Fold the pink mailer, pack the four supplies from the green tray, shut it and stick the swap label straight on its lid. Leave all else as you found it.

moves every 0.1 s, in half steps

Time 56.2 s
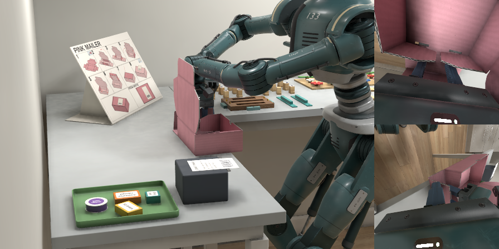C516 R518642756509574433526434430000e552580853 L504651743500600500403500474045e546594680

R484506535
R470518535500506498500
R459526522500510498500
R451530514498512500500
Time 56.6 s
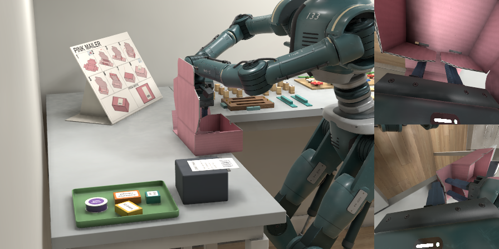C516 R514644761508574433523433429000e553580854 L504651743500600500403500474045e546594680

R456524508498510502500
R476512505
hold
R500502502502502500500
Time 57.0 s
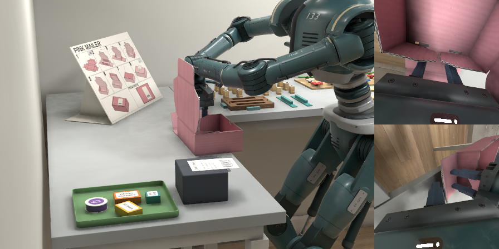C516 R507648763504573432520433429000e552582852 L504651743500600500403500474045e546594680

R500502500
R498500500500500500500
R498500500 L500494500
L502450500e490472492
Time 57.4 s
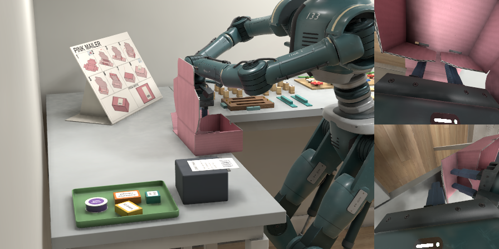C516 R507648763504574433519433428000e552582852 L504650743500600500403500474045e545594680

L506408500500500500507
L512392497
L519410477500500500512
L525446439
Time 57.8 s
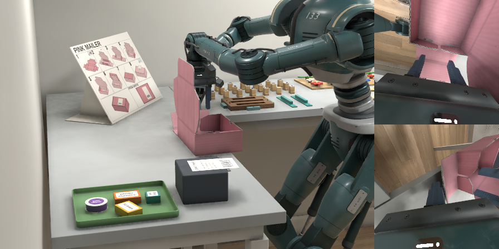C516 R507648763504574432519433428000e552582852 L506632742500600500403500475056e543585676

L528478409500500500507
L529496397e515498393
L529504393500500498506e521484387
L529506393e529488393
